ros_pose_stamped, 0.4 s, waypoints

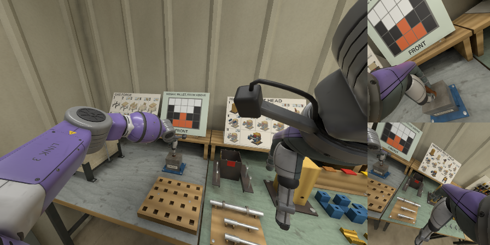R 409 -17 1102, 0 0 -100, 100 0 0, 96, tips 15 -12 123, 21 106 124, 4 106 125, -13 107 122. L 697 392 875, 4 1 -100, -91 -42 -4, 7, tips 15 -31 124, 15 -62 126, 6 -44 75, -10 -40 66. Base. Camera 188 45 1280, 82 46 -34, 49 -87 0
right_pose: {position: {x: 0.4092, y: -0.0174, z: 1.1022}, orientation: {x: -0.708, y: -0.707, z: 0.000, w: 0.000}}
right_gripper: {position: 0.0960}
right_thumb: {thumb_x: 0.0150, thumb_y: -0.0121, thumb_z: 0.1231}
right_index: {index_x: 0.0211, index_y: 0.1057, index_z: 0.1242}
right_middle: {middle_x: 0.0039, middle_y: 0.1063, middle_z: 0.1253}
right_ring: {ring_x: -0.0125, ring_y: 0.1067, ring_z: 0.1216}
left_pose: {position: {x: 0.6969, y: 0.3923, z: 0.8748}, orientation: {x: -0.843, y: 0.537, z: -0.014, w: 0.016}}
left_gripper: {position: 0.0069}
left_thumb: {thumb_x: 0.0153, thumb_y: -0.0311, thumb_z: 0.1244}
left_index: {index_x: 0.0155, index_y: -0.0619, index_z: 0.1258}
left_middle: {middle_x: 0.0061, middle_y: -0.0441, middle_z: 0.0755}
left_ring: {ring_x: -0.0099, ring_y: -0.0400, ring_z: 0.0656}
base: {forward: 0.0000, left: 0.0000, turn_left: 0.000}

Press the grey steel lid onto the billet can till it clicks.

right_pose: {position: {x: 0.4084, y: -0.0174, z: 1.1026}, orientation: {x: -0.707, y: -0.707, z: 0.000, w: 0.000}}
left_pose: {position: {x: 0.6946, y: 0.3943, z: 0.8778}, orientation: {x: -0.843, y: 0.537, z: -0.014, w: 0.014}}
left_gripper: {position: 0.0000}
left_thumb: {thumb_x: 0.0164, thumb_y: -0.0426, thumb_z: 0.1216}
left_index: {index_x: 0.0180, index_y: -0.0485, index_z: 0.1223}
left_middle: {middle_x: 0.0062, middle_y: -0.0438, middle_z: 0.0727}
left_ring: {ring_x: -0.0099, ring_y: -0.0401, ring_z: 0.0652}
base: {forward: -0.0002, left: 0.0000, turn_left: 0.000}
